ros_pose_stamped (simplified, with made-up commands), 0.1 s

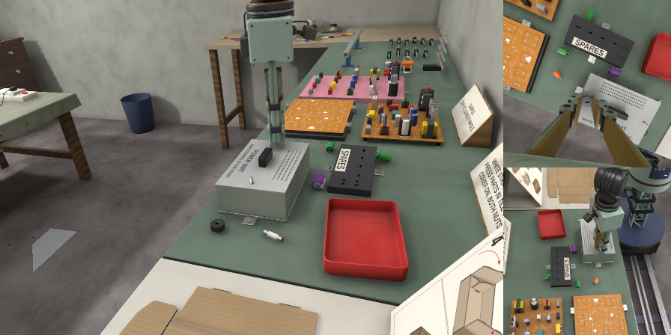R 704 -450 96, 0 0 -100, -97 -24 0, 24. Camera -7 -659 417, 82 32 -48, 32 -94 -9
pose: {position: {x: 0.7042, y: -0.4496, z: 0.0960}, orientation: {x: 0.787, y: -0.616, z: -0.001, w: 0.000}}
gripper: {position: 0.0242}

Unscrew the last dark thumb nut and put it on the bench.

pose: {position: {x: 0.7043, y: -0.4495, z: 0.0985}, orientation: {x: 0.856, y: -0.517, z: -0.001, w: 0.000}}
gripper: {position: 0.0140}
